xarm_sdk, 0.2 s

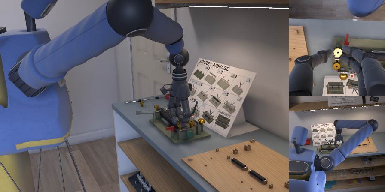R 635 -267 99, 1 0 -100, -21 98 0, 24, tips 0 -24 177, 15 23 178, -15 23 178. Base. Camera 323 -1454 597, 13 94 -30, 99 -15 -5
arm.set_servo_cartesian([635.2, -266.8, 98.8, 179.9, 0.5, -167.7])
arm.set_gripper_position(136)
arm.move_thumb(0.0, -24.0, 176.7)
arm.move_index(15.2, 23.0, 178.2)
arm.move_middle(-15.2, 22.7, 178.1)
base.move(0.0, 0.0, 0.0)

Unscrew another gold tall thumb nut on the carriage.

arm.set_servo_cartesian([634.4, -267.6, 98.4, 179.8, 0.3, -192.3])
arm.move_thumb(0.0, -23.6, 176.3)
arm.move_index(15.2, 22.4, 178.1)
arm.move_middle(-15.2, 22.6, 178.2)
